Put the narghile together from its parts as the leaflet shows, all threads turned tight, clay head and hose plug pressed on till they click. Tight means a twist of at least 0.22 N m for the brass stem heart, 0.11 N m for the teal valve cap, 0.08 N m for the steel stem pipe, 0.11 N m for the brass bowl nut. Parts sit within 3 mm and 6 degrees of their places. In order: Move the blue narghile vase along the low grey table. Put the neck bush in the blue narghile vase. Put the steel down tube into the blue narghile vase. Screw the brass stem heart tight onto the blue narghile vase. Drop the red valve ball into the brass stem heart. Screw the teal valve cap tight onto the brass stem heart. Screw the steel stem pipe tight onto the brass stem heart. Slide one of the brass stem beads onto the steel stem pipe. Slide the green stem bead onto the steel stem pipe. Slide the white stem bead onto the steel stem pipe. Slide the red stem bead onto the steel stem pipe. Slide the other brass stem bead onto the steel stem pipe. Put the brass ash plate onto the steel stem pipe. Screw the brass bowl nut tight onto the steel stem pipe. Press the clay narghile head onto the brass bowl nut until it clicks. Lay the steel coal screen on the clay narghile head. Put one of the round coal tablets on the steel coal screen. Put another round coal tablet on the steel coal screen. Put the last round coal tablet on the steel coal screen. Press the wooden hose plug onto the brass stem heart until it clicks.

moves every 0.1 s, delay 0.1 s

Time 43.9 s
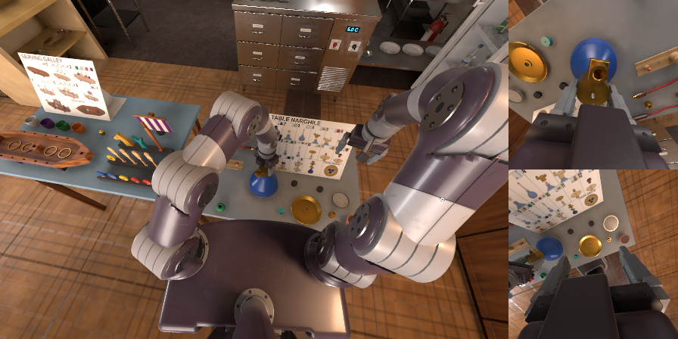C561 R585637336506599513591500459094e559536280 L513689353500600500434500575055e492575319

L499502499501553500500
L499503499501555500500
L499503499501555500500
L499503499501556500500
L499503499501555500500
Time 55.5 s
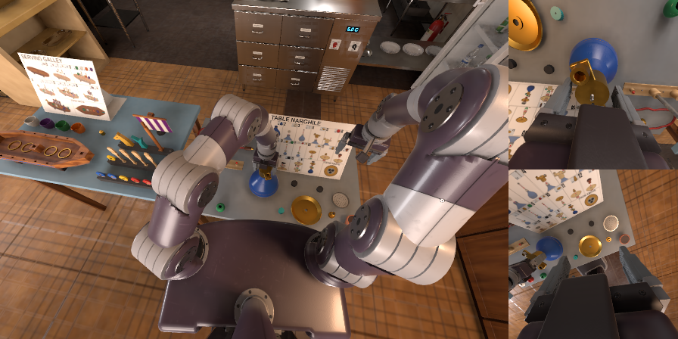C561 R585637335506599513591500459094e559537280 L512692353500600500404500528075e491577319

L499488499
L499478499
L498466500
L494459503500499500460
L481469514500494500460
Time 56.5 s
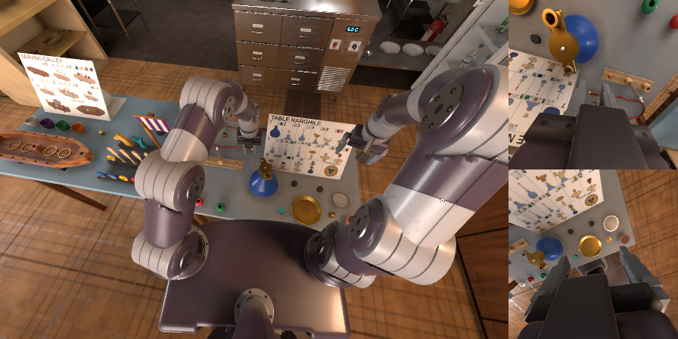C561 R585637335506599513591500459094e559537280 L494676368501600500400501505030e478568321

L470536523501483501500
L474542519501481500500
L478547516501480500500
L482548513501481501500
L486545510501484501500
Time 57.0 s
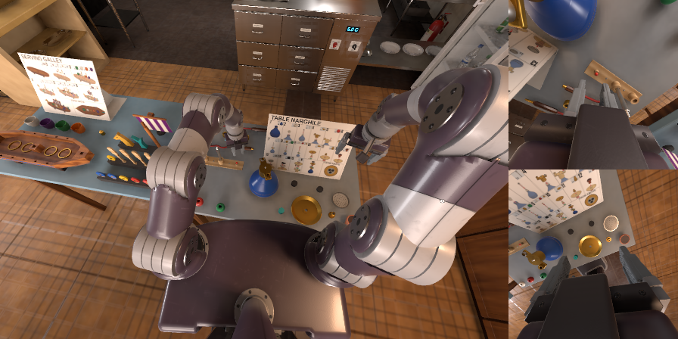C561 R585637335506599513591500459094e559537280 L480697380500600499404500472030e471587333

Re500501501 L489540507501487500500e495536512
L492530505502490500500
L494521503502493500500
L497509501501497500500
hold
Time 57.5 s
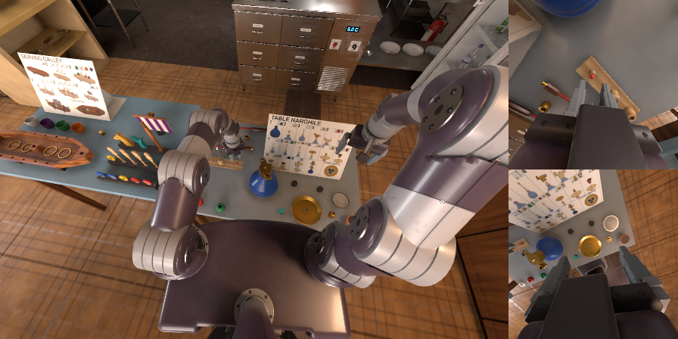C561 R585637335506599513591500459094e559537279 L476714383500600499411500454030e468604338

hold
L500500499
L500501500
L500508500
L501515500
L501520500
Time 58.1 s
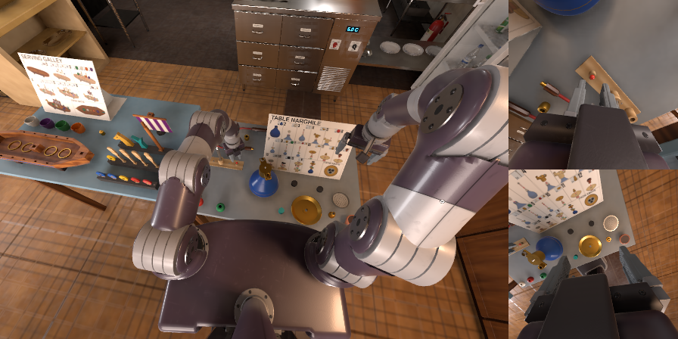C561 R585637335506599513591500459094e559537280 L476716384500600500411500454030e468606339

L501522500
L500520500
L500516500501500500470
L500508500
L500502499
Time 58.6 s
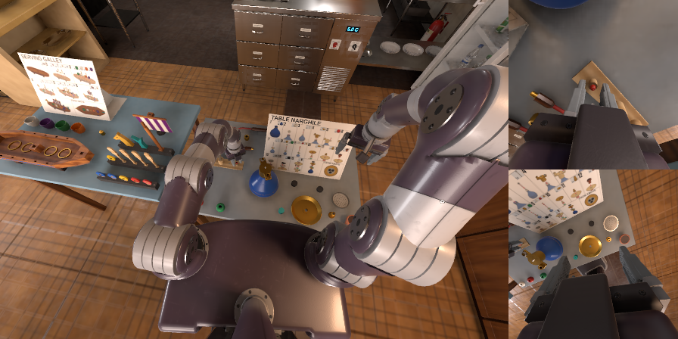C561 R585637335506599513591500459094e559537280 L476727384500600499411500454021e469618338

hold
L499498499
L499488498
L501475498
L507461495
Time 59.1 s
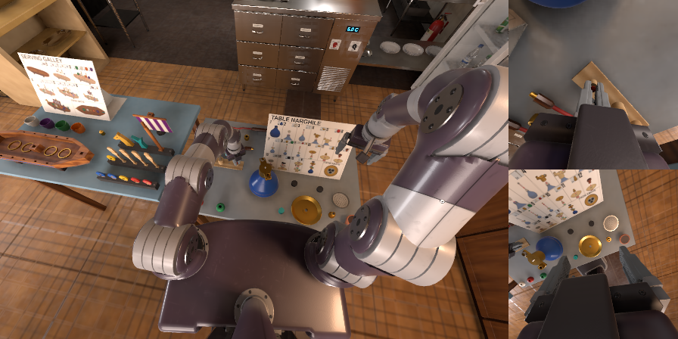C561 R585637335506599513591500459094e559537280 L476726384500600500411500454010e469616338

L513452491
L517447489
L519446487
L522447485
L525449483
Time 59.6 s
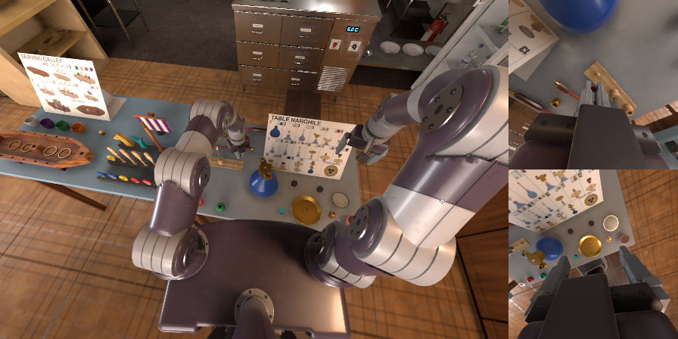C561 R585637335506599513591500459094e559537280 L483701380500600501411501454010e473591335

L530453481
L534459477
L537470475
L539479475
L532489479
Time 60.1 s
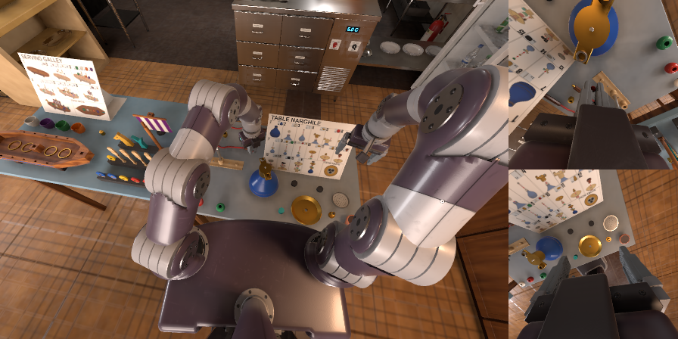C561 R585637335506599513591500459094e559537280 L500678369500600501411500454010e482571324

L522495485
L511498492
hold
hold
hold
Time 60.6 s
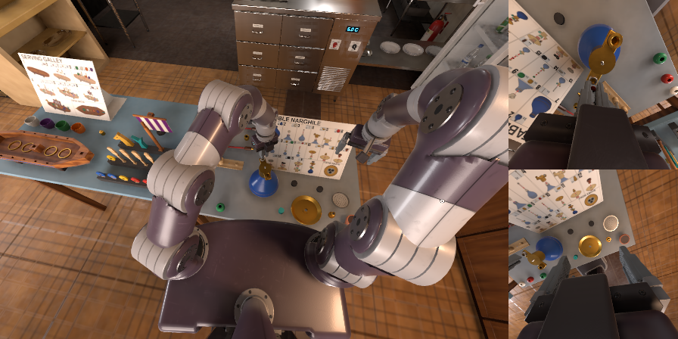C561 R585637335506599513591500459094e559537280 L510675363500600500411500454010e487569320

L499506500
L499513500
L498514500
L498511500
L498506500
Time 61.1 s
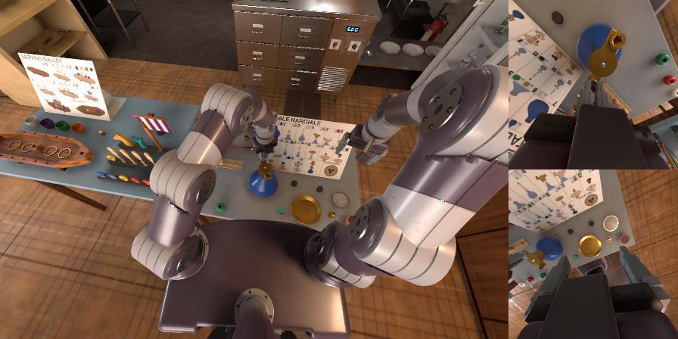C561 R585637335506599513591500459094e559537280 L510680363500600500411500454010e488572321

L499502499
hold
hold
L499500499
L499502499
L499503499
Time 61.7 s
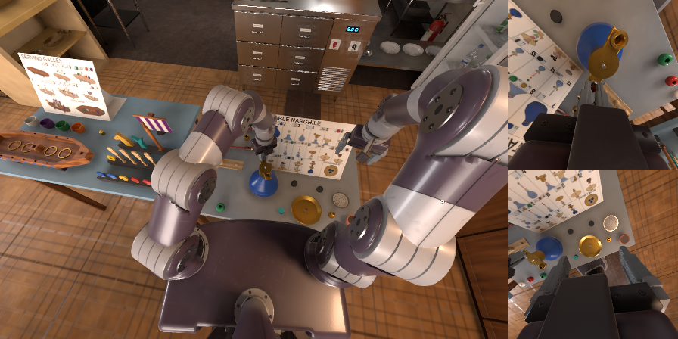C561 R585637335506599513591500459094e559537280 L510682363500600500411500454010e488574322

L499503499
hold
hold
hold
L499499499500500500510
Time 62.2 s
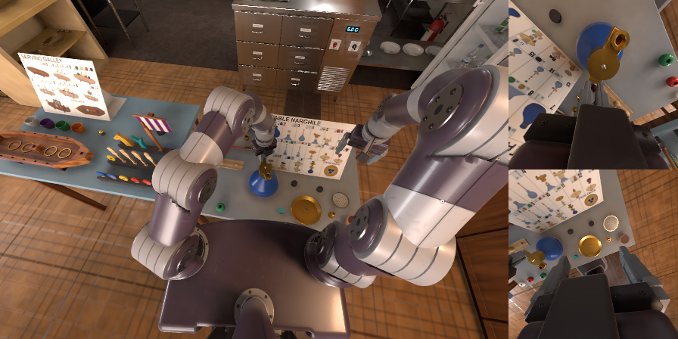C561 R585637335506599513591500459094e559537280 L510683363500600500411500454010e488574322

hold
hold
hold
L500493499
L500481499
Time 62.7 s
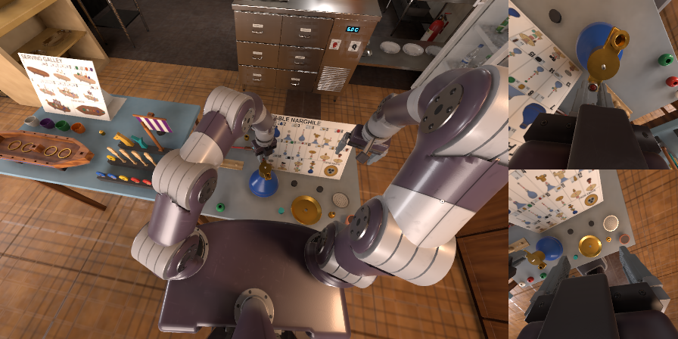C561 R585637335506599513591500459094e559537280 L510682363500600500411500454020e488574322

L505475489500493500525
L513479470499480500500
L520487457499470500500
L524496450500465500500
L525508448499464500500
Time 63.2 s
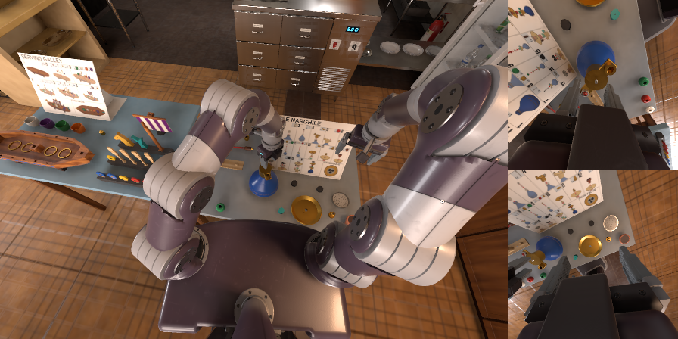C561 R585637335506599513591500459094e559537280 L517674350500600501431500428045e490565314

L523521451499464499500
L519533458499462500500
L515541465499458500500
L513546472499455499500
L511551475499454499500
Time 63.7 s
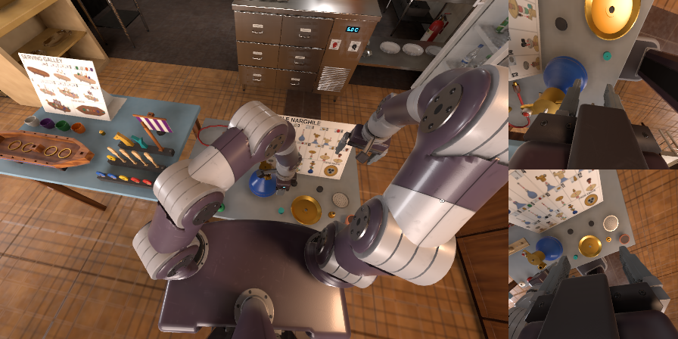C561 R585637336506599513591500459094e559537280 L528690328499600500498500400045e502570305

L508552478500457499500
L507550482500461499500
L505542486500469499500
L503530491500480499500
L501517494500489499500
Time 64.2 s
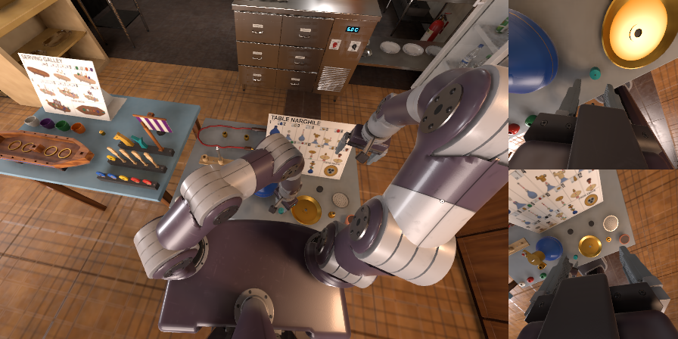C561 R585637335506599513591500459094e559537280 L533716319499600500564500424045e514594304

L500506497500495499500
L499501499
hold
hold
L500507500
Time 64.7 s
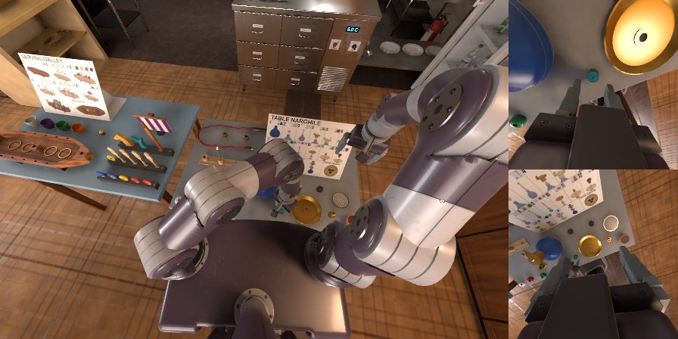C561 R585637335506599513591500459094e559537280 L533718318500600499568500427045e514595304

L500516500
L499521500
L499522500
L500520500
L500515500501500499460
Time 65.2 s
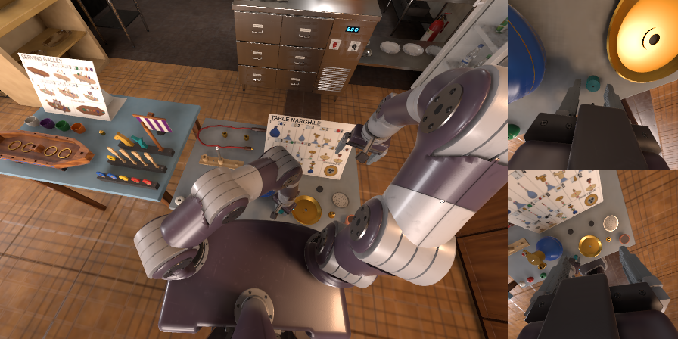C561 R585637335506599513591500459094e559537280 L533728318500600499568500426045e515604305

L499508499501500500460
L499502499500500500474
hold
L499500499
L498490499
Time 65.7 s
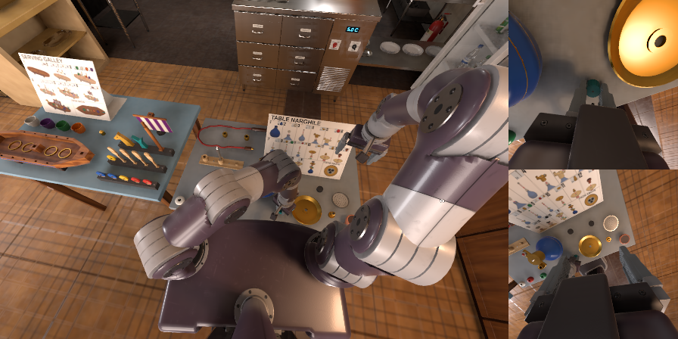C561 R585637336506599513591500459094e559537280 L534731319500600500568500427025e516608306

L498478499500498500500
L497469500500487500500
L495464501500474500500
L493462502500463500500
L491462502499456501500
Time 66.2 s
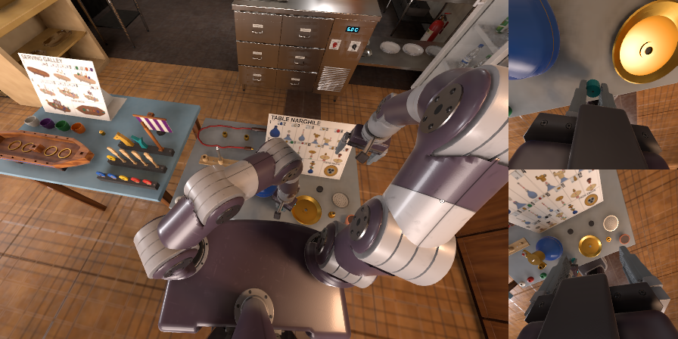C561 R585637335505599513591500459094e559537280 L532717319501600501585499447025e514596305

L490463503499453501500
L490463504499453500500
L487464504499453500500
L485465504499452501500
L481466506500452501500
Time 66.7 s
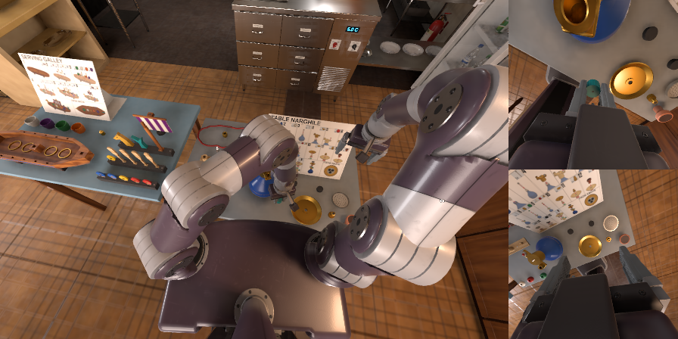C561 R585637335505599513591500459094e559537280 L526697321501600500595499531025e507577304

L478468508500452500500
L477473508500452500500
L477477508499453501500
L476480508499453501500
L475481509500453500500
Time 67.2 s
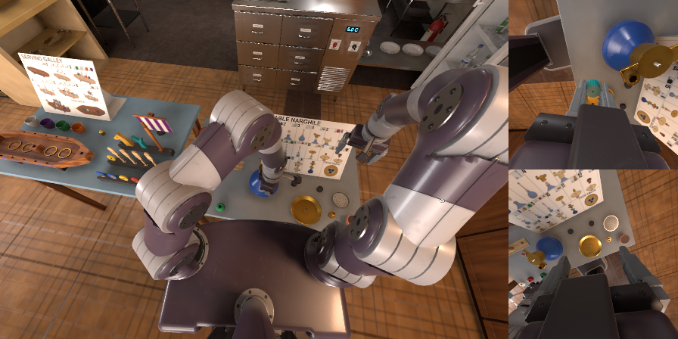C561 R585637335505599513591500459094e559537280 L515682326501600500535500594025e496563304

L473481510500452500500
L472482510500453501500
L473485509500457501500
L475487508500462501500
L481491507500472501500
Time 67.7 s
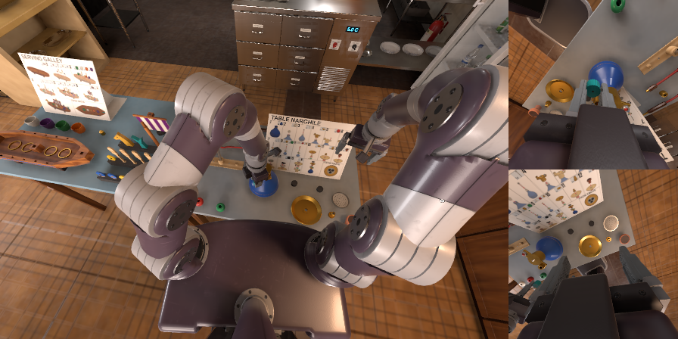C561 R585637335505599513591500459094e559537280 L500673331501600500447500585025e483554304

L487494504500483500500
L493497501500492500500
L497498500
hold
hold
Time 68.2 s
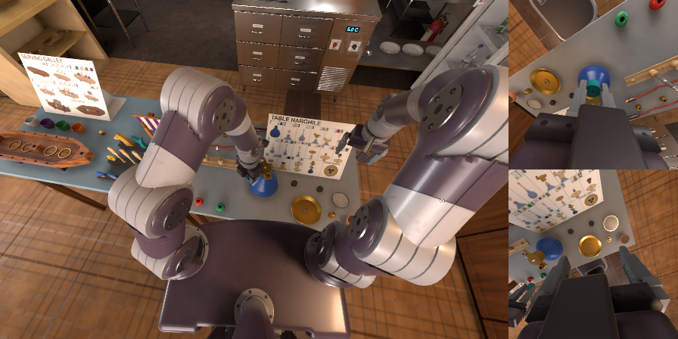C561 R585637335506599513591500459094e559537280 L497671332500600500434500575025e480553304

B501500500
B509497500
B522493501
B536488501
B546485501
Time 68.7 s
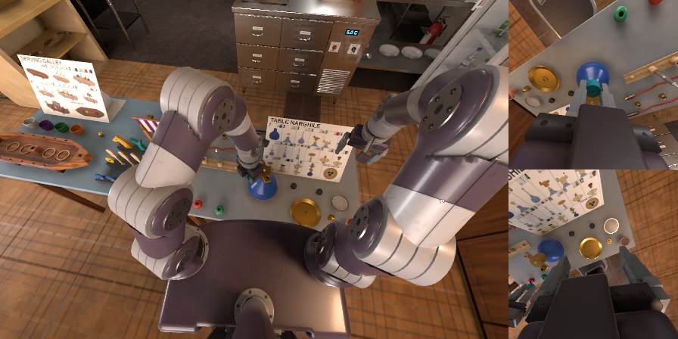C561 R586637336506599514591500459094e559537281 L497671334501600501434500575025e480553305

B549484502
B546485502
B537488501
B524492500
hold
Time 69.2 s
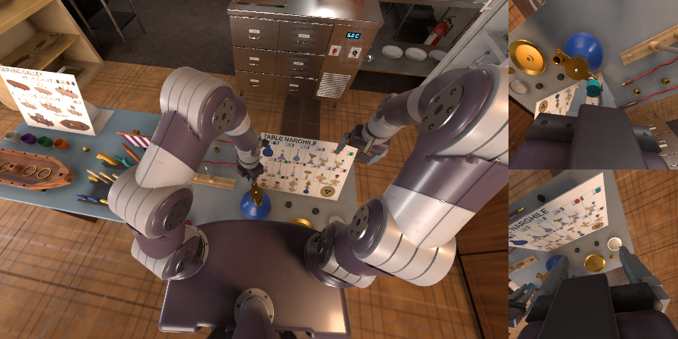C561 R585638334505599512591500459094e558537276 L496672331500600500434500575025e479553300

hold
hold
hold
hold
hold
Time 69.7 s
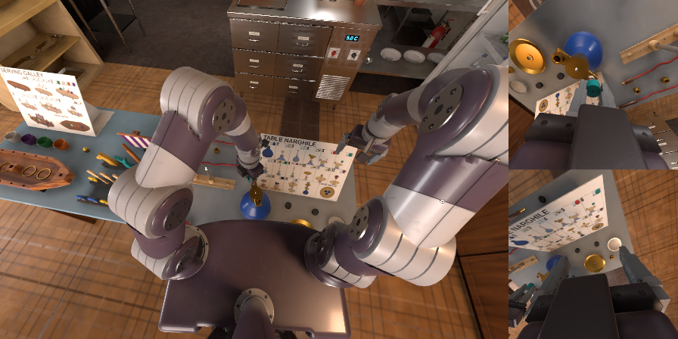C561 R585637336506599513591500459094e559537281 L497671333500600500434500575025e480553305

hold
hold
L502508498
L504518500
L505520501
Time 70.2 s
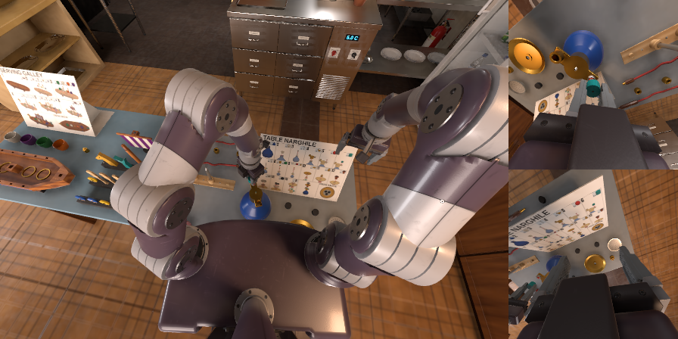C561 R585637336506599513591500459094e559537281 L498674333500600500434500575025e481554306

L504517501
L502509499
L500502498
hold
R499499499
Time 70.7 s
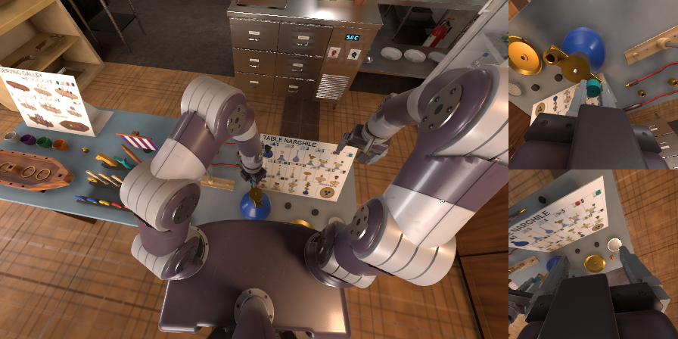C561 R585637335506599513591500459094e559537280 L499680333500600500434500575025e484559309

hold
L499501501
L499503501
L499505500
L499506499
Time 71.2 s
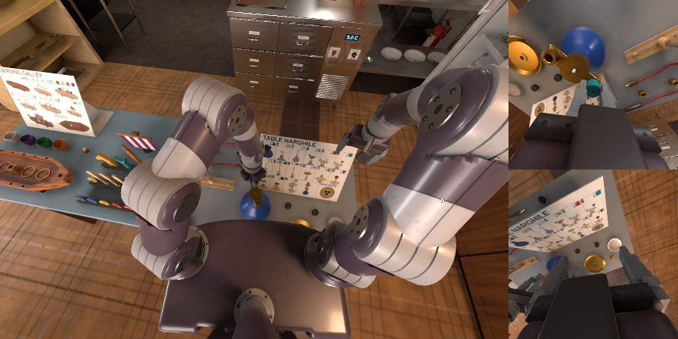C561 R585637336506599513591500459094e559537280 L499681333500600500434500575025e484560309

L499504499
hold
hold
L499502500500523500500
L499503500500545500500
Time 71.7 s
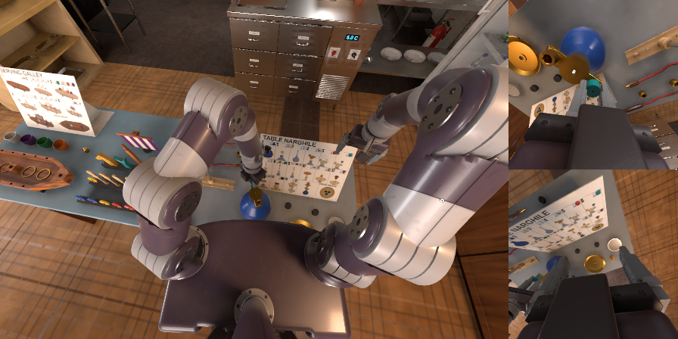C561 R585637336506599513591500459094e559537281 L499682334500600500438500578025e485561310

L499503500501554500500
L499503500501555500500
L499503500500554500500
L499503500500555500500
L499502500501555500500
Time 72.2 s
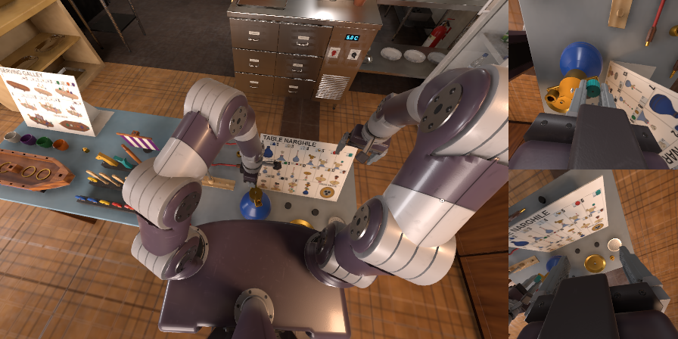C561 R585637336506599513591500459094e559537281 L499682334500600500542500591025e485561310

L499502500501555500500
L499503501501554500500
L499503501501555500500
L499502500501555500500
L499502500501554500500
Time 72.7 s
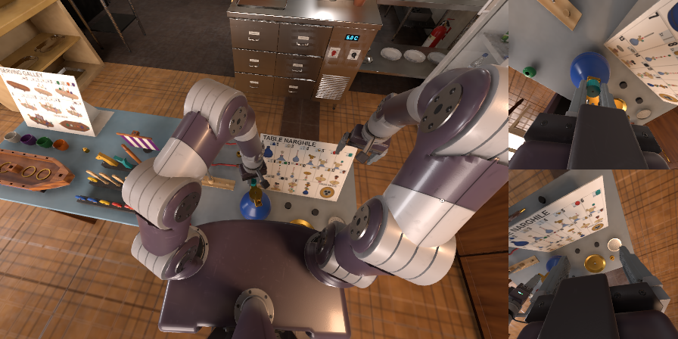C561 R585637336506599513591500459094e559537281 L499682334500600500599500511025e485562310

L499502500501554501500
L499502500501556501500
L499502500500555500500
L500502500500555500500
L500502500501555500500
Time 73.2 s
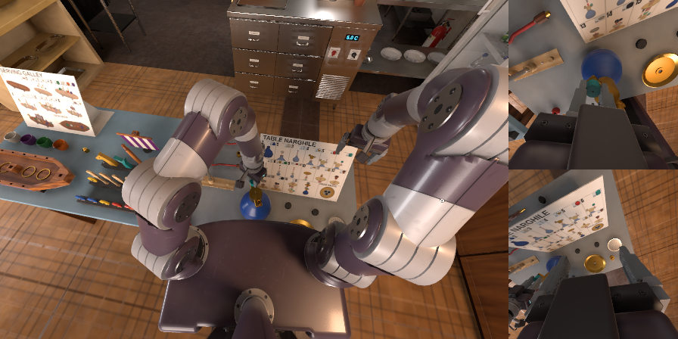C561 R585637336506599513591500459094e559537281 L499682334500600500569500427025e485562310

L500502500501555500500
L500502500501555500500
L499502500501554500500
L499502500501555500500
L499502500501555500500
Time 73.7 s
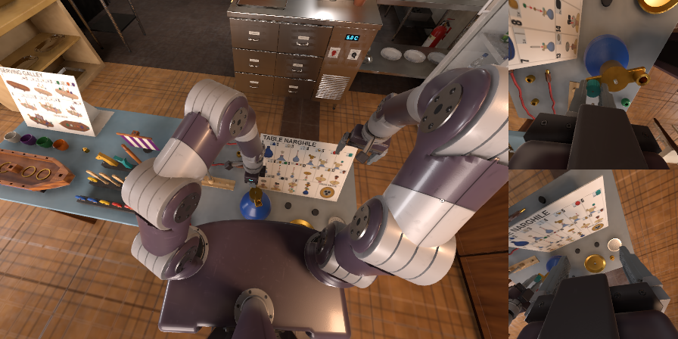C561 R585637336506599513591500459094e559537281 L500682334500600500464500407025e485562310

L499502500501555500500
L499502500501555500500
L499502500501554500500
L499502500501555500500
L499502500501555499500
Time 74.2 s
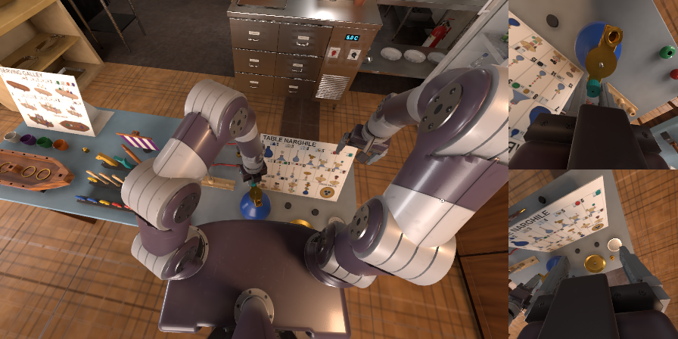C561 R585637336506599513591500459094e559537281 L499683334500600500401500483025e485562310

L499502500501551499500
L499502500501532500500
hold
hold
L499502500500501500515
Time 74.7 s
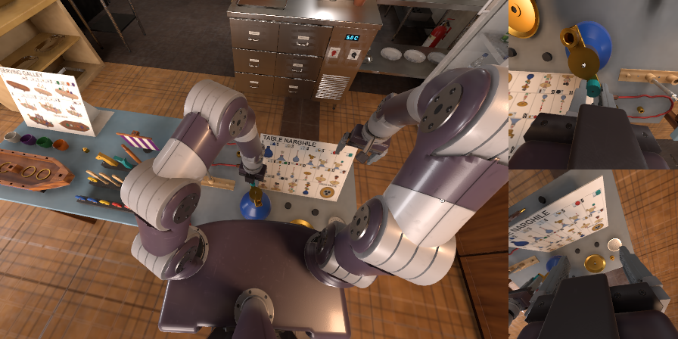C561 R585637336506599513591500459094e559537281 L499683334500600500405500531025e485562310

hold
hold
hold
L499499499501496500500
L499498499500477500500
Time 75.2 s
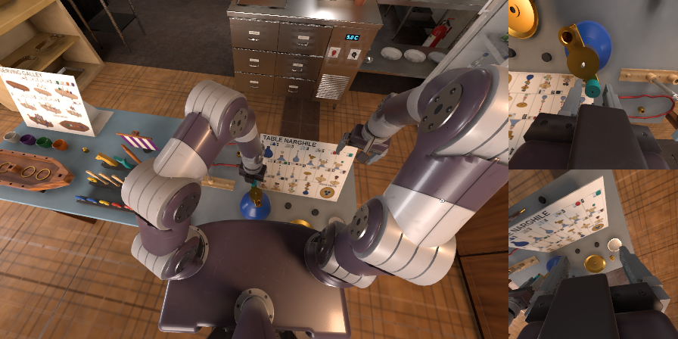C561 R585637335506599513591500459094e559537280 L499683334500600500405500531040e485562310

L499497499500456500500
L499497500500447500500
L500498500500445499500
L500499499500445499500
L499500498500445500500
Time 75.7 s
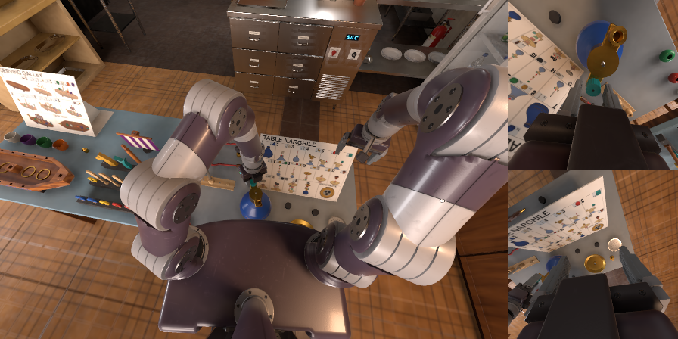C561 R585637336506599513591500459094e559537280 L499682334500600500414500449040e484562309

L499500499500446500500
L499499499499446500500
L499499499499445500500
L499500499500445500500
L499500499500446500500
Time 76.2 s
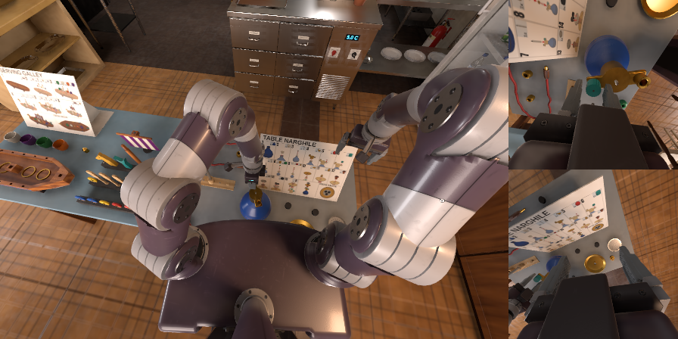C561 R585637336506599513591500459094e559537280 L499683334500600500501500400040e485562310

L499499499500445500500
L500499499500445500500
L500499499500446499500
L499499499500446499500
L499499499500445500500
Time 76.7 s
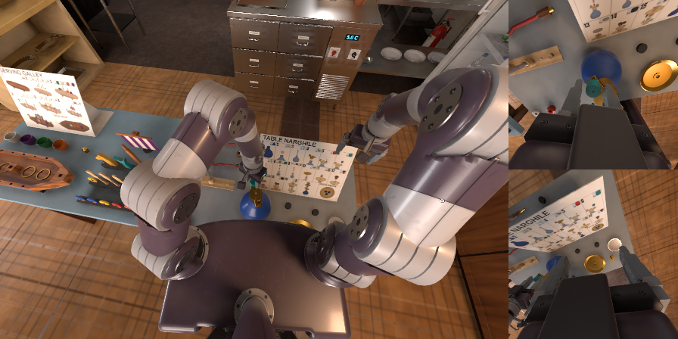C561 R585637336506599513591500459094e559537280 L499683334500600500586500450040e485562309

L499500499500445500500
L499500499500446499500
L499499499500446499500
L499499499500445500500
L500499499500446500500
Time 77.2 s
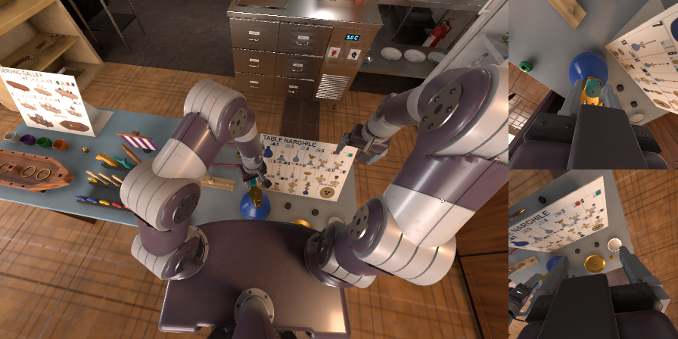C561 R585637336506599513591500459094e559537280 L499683334500600500587500549040e485562309

L500499499500446499500
L499499499500445499500
L499499499500446500500
L499499499500445500500
L499500499500446499500
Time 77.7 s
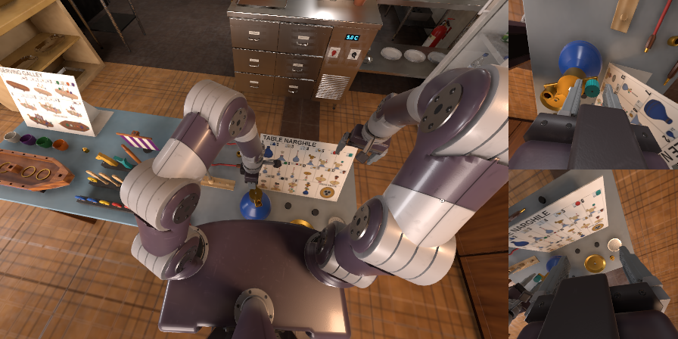C561 R585637336506599513591500459094e559537280 L499683334500600500502500600040e485562309

L499500499500446499500
L499499499500450500500
L500499499500469500500
L500499499500489500500
L499499499
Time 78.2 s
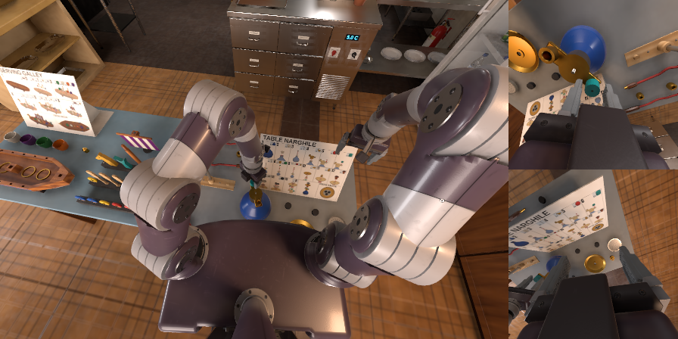C561 R585637336506599513591500459094e559537280 L499683334500600500430500571040e485562310

hold
hold
L499499498
L500499498500500500460
hold
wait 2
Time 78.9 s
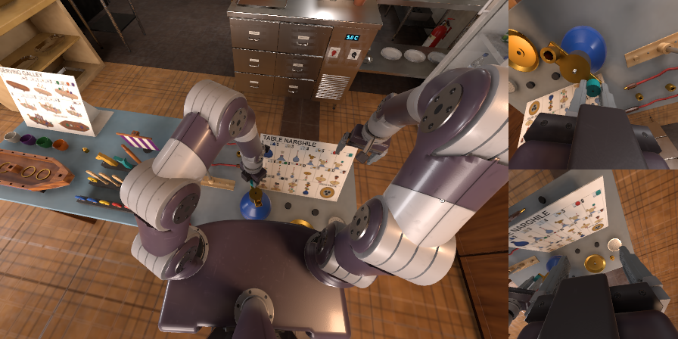C561 R585637336506599513591500459094e559537280 L499683334500600500429500571026e485562309

L499500499500504500500
L499500499500523500500
Re500501500 L499500499501544500500e502499503
L499501499501553500500
L499501499500555500500
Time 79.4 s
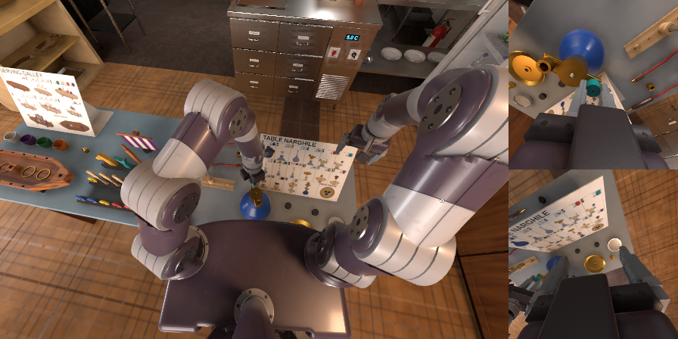C561 R585638336506599513591500459094e559537280 L499683334500600500457500590025e485562310

L499501499500555500500
L499501499501555500500
L499501499501555500500
L499501499500555500500
L499501499500554500500
